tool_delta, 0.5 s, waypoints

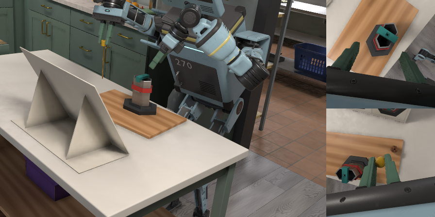R -173 385 1471, -10 93 -35, -95 1 32, 17. L 25 428 1427, -46 88 14, 30 0 95, 78. Camera 640, 4 39 92, 99 -11 0

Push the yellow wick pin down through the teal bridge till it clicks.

R485389444506501483483 L475484433520501464503
